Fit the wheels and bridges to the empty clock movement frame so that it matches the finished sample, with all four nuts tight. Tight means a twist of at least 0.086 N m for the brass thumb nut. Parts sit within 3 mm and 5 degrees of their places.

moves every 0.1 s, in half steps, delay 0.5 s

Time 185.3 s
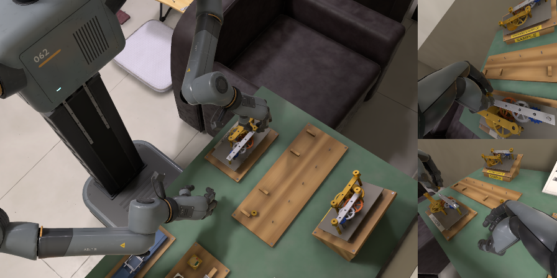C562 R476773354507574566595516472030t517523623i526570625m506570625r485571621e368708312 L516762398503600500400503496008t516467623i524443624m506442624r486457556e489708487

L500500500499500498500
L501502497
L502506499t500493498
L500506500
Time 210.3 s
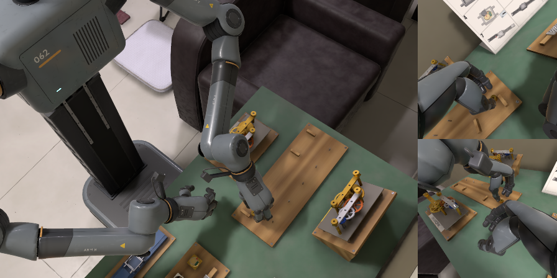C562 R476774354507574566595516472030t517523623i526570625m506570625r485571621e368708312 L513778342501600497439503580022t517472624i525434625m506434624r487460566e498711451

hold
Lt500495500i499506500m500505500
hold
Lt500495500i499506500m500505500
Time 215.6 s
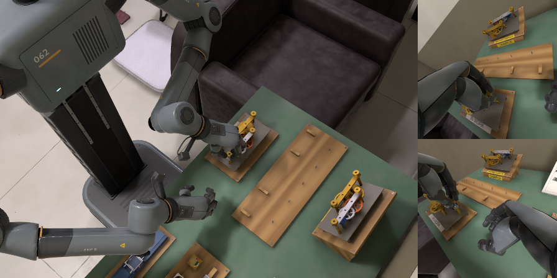C562 R476774354507574566595516472030t517523623i526570625m506570625r485571621e368708312 L498764378506600499400506496007t517465623i524443624m506441624r486457556e483722467

hold
L501500502502544503500t500489496i500505498m500506497e533462541
L502500503504588507500t500490497i500504499m500505498
L503500505503604505500t501491497i500503499m500506497
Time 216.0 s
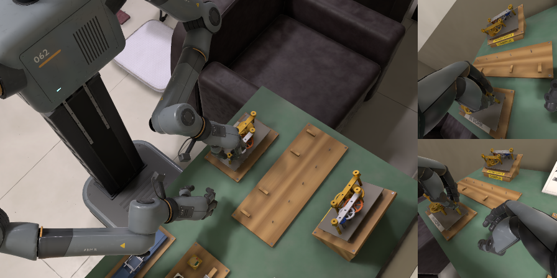C562 R476774354507574566595516472030t517523623i526570625m506570625r485571621e368708312 L498766378506600499400506496007t517465623i524443624m506441624r486457556e483723467

L502500503501598502500t501493498m500504498e549406571
L510500497500562500500t500497499i500501499m500501499
L515500489500524500500t499500500i500500499m500499501
L516498491t499500500i500499500m500497501
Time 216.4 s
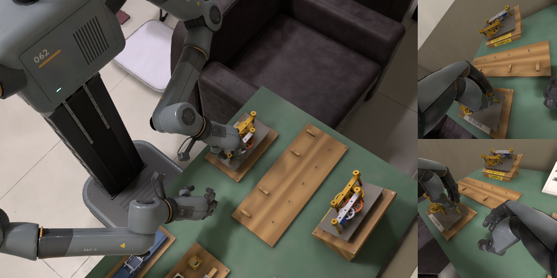C562 R476774354507574566595516472030t517523623i526570625m506570625r485571621e368708312 L498766378505600499400505508007t516466623i524444623m506440624r486457556e486720470

L514498496t499497499m500498501
L522498501t499496499i500498501m500498500
L531498505t499498499i500495501m500495500
L538498498t499499498i501491500m500493500r500502504
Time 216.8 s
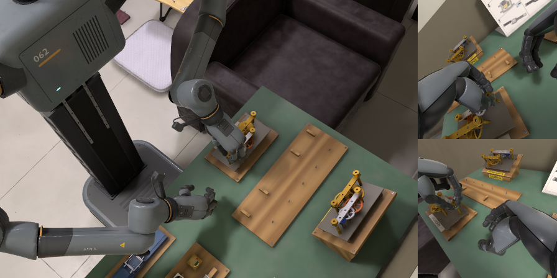C562 R476773354507574566595516472030t517523623i526570625m506570625r485571621e368708312 L498766379501600498425502567009t517468623i524443623m506442623r486457556e496703483

L538500485t501497498i501492500r500501505
L522502466i501494501r500500507
L501502458t501500500m500498501r500501506
L477502469r500501505
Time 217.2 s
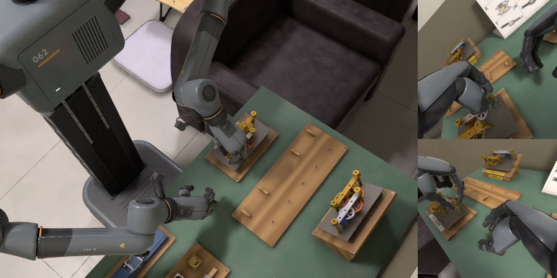C562 R476773354507574566595516472030t517523623i526570625m506570625r485571621e368708312 L500766378501600498427502568018t517475624i524442624m506439624r486457556e496702484

L463500489t500501501r500501503e497514488
L465498511
L478498526
R501500502 L494500534
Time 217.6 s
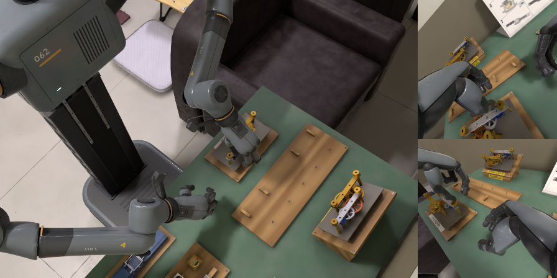C562 R476774354507574566595516472030t517523623i526570625m506570625r485571621e368708312 L506766375501600498427502568025t516474623i525433624m506433624r487458561e498701481

L508500530500500500500t498503501
L519500524t496503501
L529500518t495501500
L537500504t496497499
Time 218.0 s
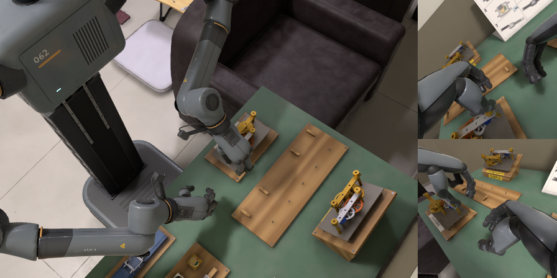C562 R476774354507574566595516472030t517523623i526570625m506570625r485571621e368708312 L500766372502600498427502568026t517474623i525432625m506431625r487460566e497705478

L537502488t498495499
R499500498 L520502467t500496499
L500500456t501498500
L477500469e503518470
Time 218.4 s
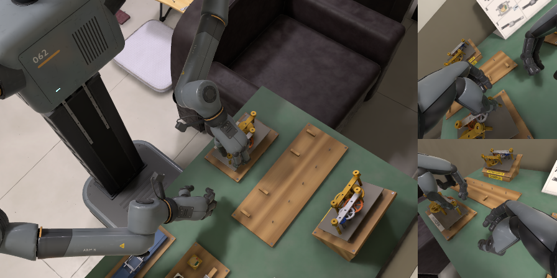C562 R476774354507574566595516472030t517523623i526570625m506570625r485571621e368708312 L500766377501600498427502568031t519479625i525432625m506431625r487460566e496702483

L463500489t501500500e498512485
L465500511
L478500526t501501500
L493500532
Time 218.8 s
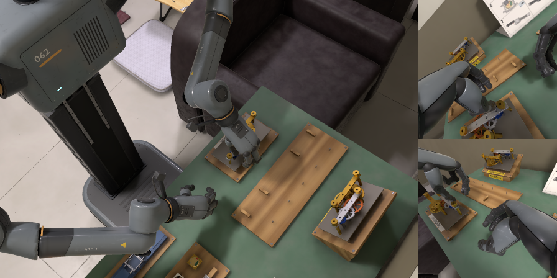C562 R477774354507574566595516472030t517523623i526570625m506570625r485571621e368708312 L507766375501600498427502568027t515475624i525432625m506431625r487460566e498701482

L505500529
R501500502 L519500524t496504501
L528500521t495502500
L536500507t495498499
